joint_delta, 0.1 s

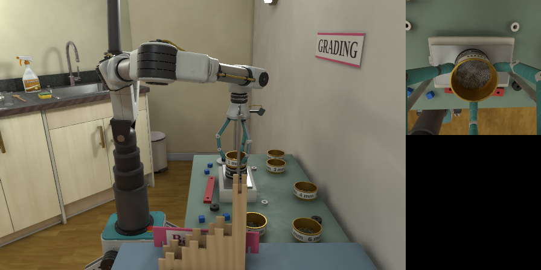R joints 116 61 -119 105 -84 81 -18, 482 -290 132, -3 -4 -100, -53 -85 5, 73, tips 0 -42 198, 37 22 199, -38 22 199. Torso joints 300. Base. Camera 356 -1303 569, 0 95 -33, 100 -1 -2

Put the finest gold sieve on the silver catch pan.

R492499498499494492502485t500518497i473486494m526485494 B500500500
